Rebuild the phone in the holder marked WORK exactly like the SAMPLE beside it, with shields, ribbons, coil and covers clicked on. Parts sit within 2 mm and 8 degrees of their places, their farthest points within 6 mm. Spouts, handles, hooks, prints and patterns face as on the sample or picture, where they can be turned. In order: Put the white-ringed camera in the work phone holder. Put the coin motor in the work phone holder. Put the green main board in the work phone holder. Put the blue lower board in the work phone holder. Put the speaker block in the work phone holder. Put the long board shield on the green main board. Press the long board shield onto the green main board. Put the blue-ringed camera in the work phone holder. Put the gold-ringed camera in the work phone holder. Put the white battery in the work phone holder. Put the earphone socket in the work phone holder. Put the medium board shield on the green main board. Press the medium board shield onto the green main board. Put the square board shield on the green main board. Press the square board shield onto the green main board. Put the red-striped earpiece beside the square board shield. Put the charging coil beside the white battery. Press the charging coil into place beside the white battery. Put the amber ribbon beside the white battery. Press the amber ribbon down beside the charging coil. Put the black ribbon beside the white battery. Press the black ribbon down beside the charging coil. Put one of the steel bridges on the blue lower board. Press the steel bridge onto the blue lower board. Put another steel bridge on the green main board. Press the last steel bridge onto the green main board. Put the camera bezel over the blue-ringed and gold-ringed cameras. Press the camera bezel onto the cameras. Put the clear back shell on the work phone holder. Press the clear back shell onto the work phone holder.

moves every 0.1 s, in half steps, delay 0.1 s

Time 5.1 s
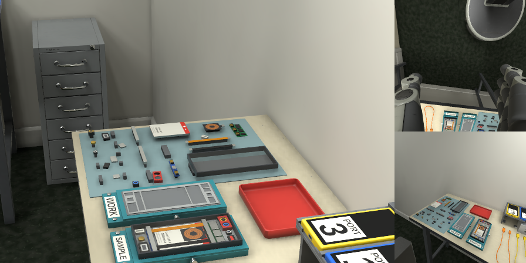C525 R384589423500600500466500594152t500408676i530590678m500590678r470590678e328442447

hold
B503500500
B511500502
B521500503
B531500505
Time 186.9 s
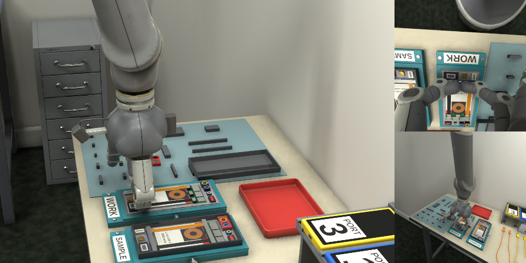C525 R478639477500600502476498597000t500487657i530622659m500510659r470620661e441478477

R500478503t500494502m500507502r500503497
R500474513500506500500i500504497r500504496
R497478526500512500500m500502500r500505496
R496488536499518502500i500502498r500503497
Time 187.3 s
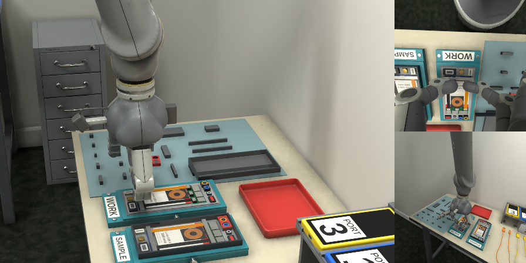C525 R477634480500600502480498598010t500483658i530624658m500516661r470621660e440473479

R496492541499526502500i500501499r500504496
R495498543500532500500r500502498
R495498543500534500500
R495498543500536500500
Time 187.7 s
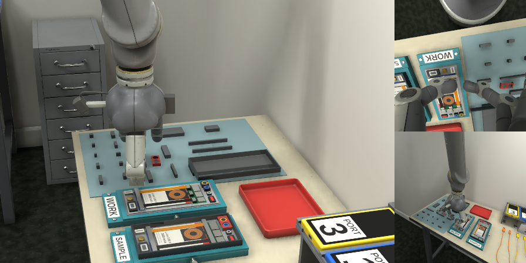C525 R476633490500600502507498600010t500482658i530625657m500515660r470625657e442471489

R495500543500536500500
R497500544500534500500
R498500543500534500500
R496500541499536502500
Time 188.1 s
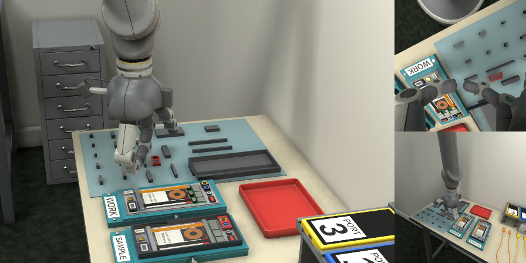C525 R476633499501600501530498595010t500482658i530625657m500515660r470625657e443470499

R495500543499536502500
R495500543500534500500
R495500543500534500500
R495500543500536500500
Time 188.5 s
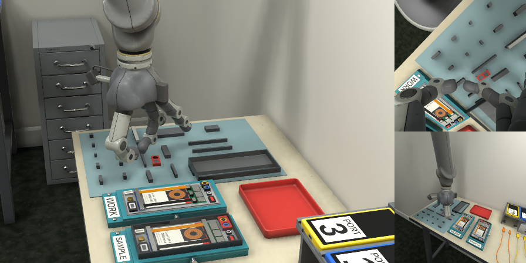C525 R475633508501600501555499583010t500482658i530625657m500515660r470625657e444470509

R495500543500536500500
R495500543500534500500
R496500541500534500500
R496502541500536500500
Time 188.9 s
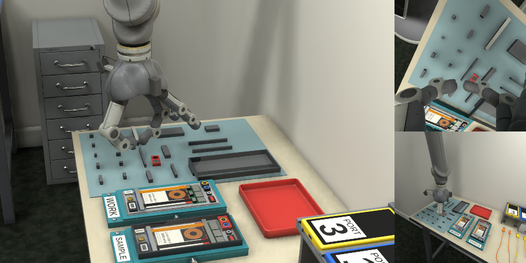C525 R474633518501600500576499565010t500482658i530625657m500515660r470625657e443470519

R495502543500536500500
R495500543500534500500
R495500543499534502500
R495504543499532502500e490506555
